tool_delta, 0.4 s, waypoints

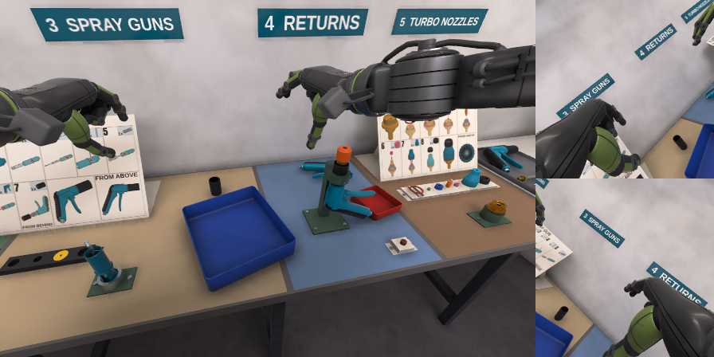R 57 165 432, -30 81 50, -41 -58 70, 96, tips 15 -12 123, 23 106 124, 6 106 126, -10 40 66, -21 40 59. L -260 168 369, 7 81 58, -12 58 -80, 35, tips 15 -12 125, 15 -81 125, 6 -44 74, -10 -40 66, -22 -39 59. Base. Head -11 35. Camera 1284, 0 58 81, 100 0 0

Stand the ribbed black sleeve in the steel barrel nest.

R499500500t500500500i500500500m500500500r500500500l499500500 L501500500t500500500i500500500m500501499r500500500l500500500 B526397498
